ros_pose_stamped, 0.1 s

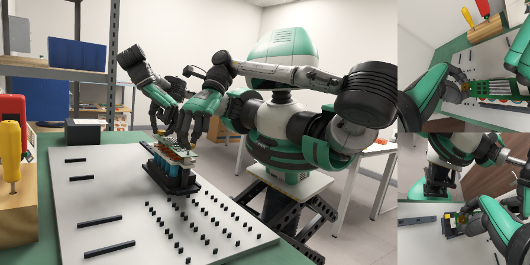R 509 -81 128, 1 -2 -100, -82 58 -2, 17, tips 14 29 125, 24 60 125, 6 61 125, -10 43 56, -22 41 51. L 510 83 141, 1 2 -100, -89 -45 -2, 17, tips 15 -31 124, 24 -63 125, 6 -65 125, -10 -43 56, -22 -42 51. Base. Camera 821 587 313, -54 -81 -24, -84 52 13
right_pose: {position: {x: 0.5088, y: -0.0807, z: 0.1277}, orientation: {x: -0.460, y: 0.888, z: -0.010, w: 0.002}}
right_gripper: {position: 0.0170}
right_thumb: {thumb_x: 0.0142, thumb_y: 0.0287, thumb_z: 0.1247}
right_index: {index_x: 0.0240, index_y: 0.0601, index_z: 0.1255}
right_middle: {middle_x: 0.0056, middle_y: 0.0615, middle_z: 0.1247}
right_ring: {ring_x: -0.0099, ring_y: 0.0430, ring_z: 0.0558}
right_little: {little_x: -0.0216, little_y: 0.0415, little_z: 0.0508}
left_pose: {position: {x: 0.5098, y: 0.0833, z: 0.1408}, orientation: {x: -0.853, y: 0.522, z: 0.000, w: 0.010}}
left_gripper: {position: 0.0173}
left_thumb: {thumb_x: 0.0154, thumb_y: -0.0313, thumb_z: 0.1240}
left_index: {index_x: 0.0237, index_y: -0.0626, index_z: 0.1249}
left_middle: {middle_x: 0.0057, middle_y: -0.0647, middle_z: 0.1248}
left_ring: {ring_x: -0.0098, ring_y: -0.0432, ring_z: 0.0556}
left_little: {little_x: -0.0219, little_y: -0.0416, little_z: 0.0507}
base: {forward: 0.0000, left: 0.0000, turn_left: 0.000}

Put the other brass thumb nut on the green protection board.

right_pose: {position: {x: 0.5090, y: -0.0797, z: 0.1268}, orientation: {x: -0.460, y: 0.888, z: -0.010, w: 0.002}}
right_gripper: {position: 0.0022}
right_thumb: {thumb_x: 0.0150, thumb_y: 0.0438, thumb_z: 0.1206}
right_index: {index_x: 0.0221, index_y: 0.0532, index_z: 0.1231}
right_middle: {middle_x: 0.0063, middle_y: 0.0563, middle_z: 0.1229}
right_ring: {ring_x: -0.0100, ring_y: 0.0432, ring_z: 0.0556}
right_little: {little_x: -0.0213, little_y: 0.0415, little_z: 0.0508}
left_pose: {position: {x: 0.5094, y: 0.0840, z: 0.1394}, orientation: {x: -0.853, y: 0.522, z: 0.000, w: 0.010}}
left_gripper: {position: 0.0028}
left_thumb: {thumb_x: 0.0154, thumb_y: -0.0393, thumb_z: 0.1220}
left_index: {index_x: 0.0227, index_y: -0.0595, index_z: 0.1239}
left_middle: {middle_x: 0.0057, middle_y: -0.0596, middle_z: 0.1228}
left_ring: {ring_x: -0.0099, ring_y: -0.0435, ring_z: 0.0555}
left_little: {little_x: -0.0212, little_y: -0.0408, little_z: 0.0514}
